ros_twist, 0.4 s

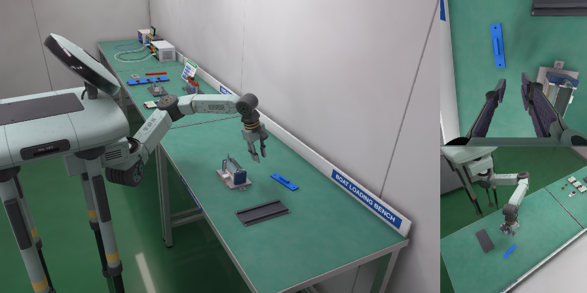R 762 -115 120, 26 -8 -96, -97 -1 -26, 30. Base. Camera -41 -1114 870, 45 75 -49, 86 -51 1

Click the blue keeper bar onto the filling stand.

twist: {linear: {x: 0.157, y: -0.133, z: -0.082}, angular: {x: -0.41, y: 0.43, z: 0.11}}
gripper: {position: 0.030}
cmd_vel: {linear: {x: 0.000, y: 0.000}, angular: {z: 0.000}}
